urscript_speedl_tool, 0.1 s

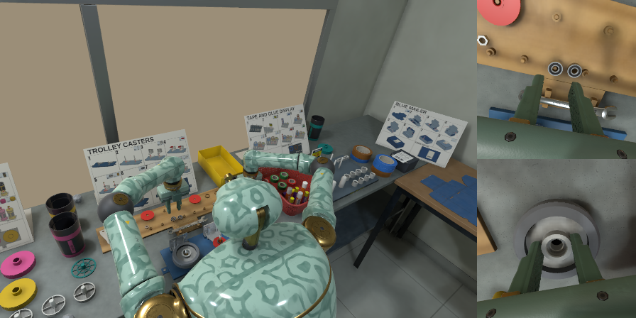R 131 894 978, 0 100 1, 84 0 54, 33. L -175 845 811, 0 100 -1, 84 1 55, 31. Base. Camera 926, 6 58 81, 99 -10 0

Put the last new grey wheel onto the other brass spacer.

speedl(in_tool([-0.003, 0.000, -0.042, 0.00, 0.00, 0.00]), a=5) # right
rq_move(255) # right
speedl(in_tool([0.000, 0.000, 0.000, 0.00, 0.00, 0.00]), a=5) # left
rq_move(184) # left
set_base([0.000, 0.000, 0.00])
